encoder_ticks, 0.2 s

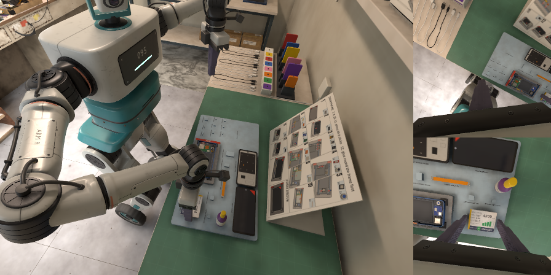R joints 96 53 -111 110 -92 74 -134, 427 -250 831, 0 0 -100, 19 -98 0, 88. L joints 110 53 -81 128 -65 102 -56, 316 197 1042, 0 0 -100, 72 -69 0, 0. Torso joints 333. Base. Camera 530 -505 1505, -18 62 -77, 93 35 6
3144,2653,789,3301,1001,2892,521,88,3302,2654,1128,3500,1313,3211,1412,0,333,0,0,2048

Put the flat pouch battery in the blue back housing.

3144,2653,789,3301,1001,2892,521,74,3302,2655,1128,3500,1313,3211,1412,0,333,0,0,2048
